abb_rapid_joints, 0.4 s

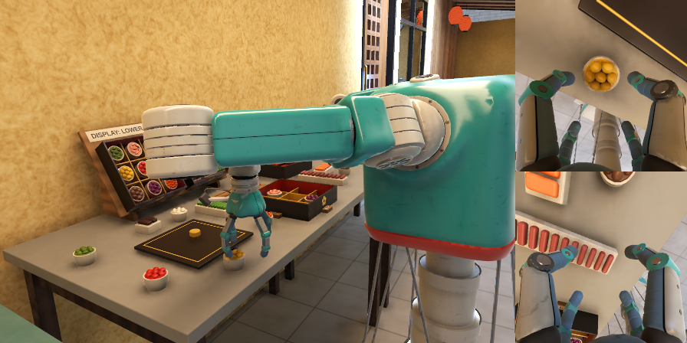R joints 74 77 -73 91 96 -82 -134, 490 -421 871, -1 0 -100, -96 29 1, 80, tips 0 -47 123, 47 0 123, 0 46 123, -46 0 123. L joints 68 77 -73 132 -96 78 61, 345 283 833, 0 0 -100, 99 -16 0, 88, tips 0 51 123, 51 0 123, 0 -51 123, -51 0 123. Torso joints 371. Base. Camera -169 855 1188, 62 -74 -24, -77 -63 -4
T_ROB_R: MoveAbsJ [73.5,77.2,-73.3,90.9,95.8,-81.6,-133.8], vmax, fine, tool0;
T_ROB_R: g_MoveTo 79.7;
T_ROB_R: Set_thumb [0.0,-46.8,123.5];
T_ROB_R: Set_index [47.0,0.0,123.5];
T_ROB_R: Set_middle [0.0,46.3,123.3];
T_ROB_R: Set_ring [-46.2,0.0,123.0];
T_ROB_L: MoveAbsJ [68.4,76.7,-73.2,131.9,-96.4,78.3,61.2], vmax, fine, tool0;
T_ROB_L: g_MoveTo 88.4;
T_ROB_L: Set_thumb [0.0,51.1,123.3];
T_ROB_L: Set_index [50.7,0.0,123.0];
T_ROB_L: Set_middle [0.0,-50.7,123.0];
T_ROB_L: Set_ring [-50.7,0.0,123.0];
Set_torso [371.1];
Set_base [0.0,0.0,0.0];

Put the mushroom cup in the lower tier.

T_ROB_R: MoveAbsJ [72.0,76.0,-75.4,71.2,98.3,-80.1,-146.4], vmax, fine, tool0;
T_ROB_R: g_MoveTo 79.8;
T_ROB_R: Set_thumb [0.0,-47.0,123.5];
T_ROB_R: Set_index [47.4,0.0,123.5];
T_ROB_R: Set_middle [0.0,46.0,123.4];
T_ROB_R: Set_ring [-45.8,0.0,123.2];
T_ROB_L: MoveAbsJ [68.4,76.8,-73.2,131.9,-96.3,78.4,61.1], vmax, fine, tool0;
T_ROB_L: g_MoveTo 88.7;
T_ROB_L: Set_thumb [0.0,50.7,123.2];
T_ROB_L: Set_index [51.1,0.0,123.0];
T_ROB_L: Set_middle [0.0,-51.0,123.0];
T_ROB_L: Set_ring [-51.0,0.0,123.0];
